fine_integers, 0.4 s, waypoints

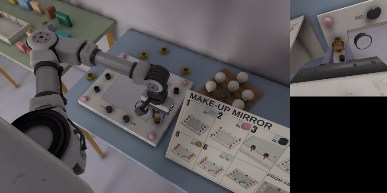R 570 -67 84, 1 -1 -100, -1 100 -1, 32. Base. Camera 243 -260 787, 44 33 -83, 53 -85 -6
56993,-6739,8422,-107,31356,-96,3232,0,0,0

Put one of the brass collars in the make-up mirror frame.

56226,-6890,7408,-101,31364,-101,0,21,5,1
